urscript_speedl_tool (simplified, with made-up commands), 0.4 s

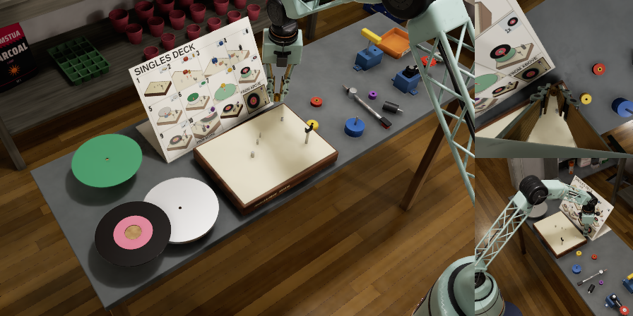R 147 1096 1210, 0 100 2, 100 0 -4, 18. Camera 1207, 1 76 64, 100 -1 0

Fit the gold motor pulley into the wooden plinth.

speedl(in_tool([-0.218, -0.078, -0.028, 0.00, 0.00, 0.00]), a=5)
rq_move(237)
